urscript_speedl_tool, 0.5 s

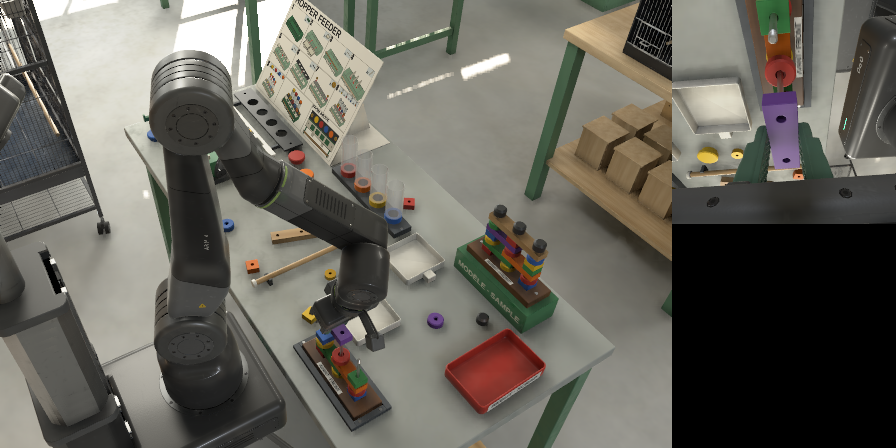R 10 996 732, -19 94 29, -85 0 -53, 25. Base. Camera 1143, 1 71 70, 100 -1 0

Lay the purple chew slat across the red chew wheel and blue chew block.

speedl(in_tool([0.004, 0.001, 0.012, 0.00, 0.00, 0.00]), a=5)
rq_move(255)
set_base([0.000, 0.000, 0.000])
